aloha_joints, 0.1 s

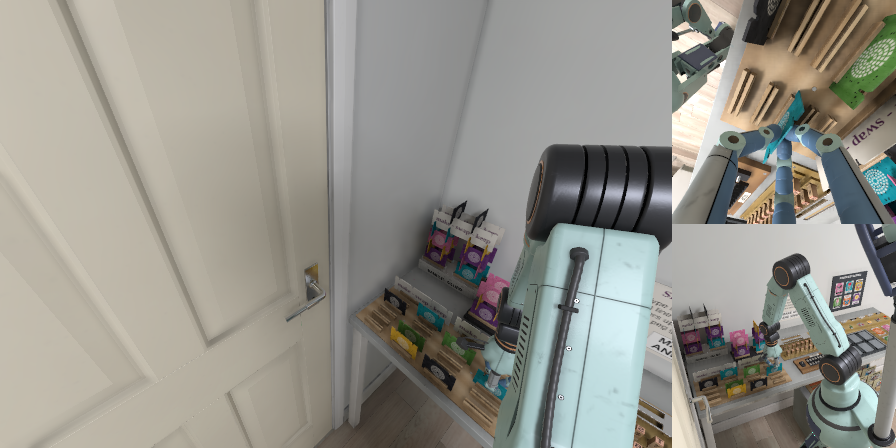R joints 62 28 128 1 20 18, 130 -356 59, -9 -6 -99, 15 -99 5, 4, tips 0 -12 146, 7 4 147, -8 5 147. Torso joints 279. Base. Camera 47 162 744, 70 -45 -55, -54 -84 0
[1.088, 0.483, 2.237, 0.018, 0.345, 0.319, 0.03, 0.000, -0.012, 0.146, 0.007, 0.004, 0.147, -0.008, 0.005, 0.147, 0.279, 0.000, 0.000, 0.000]

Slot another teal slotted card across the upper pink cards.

[1.090, 0.462, 2.238, 0.018, 0.366, 0.317, 0.00, 0.000, -0.009, 0.147, 0.004, 0.003, 0.147, -0.005, 0.003, 0.147, 0.279, 0.000, 0.000, 0.000]
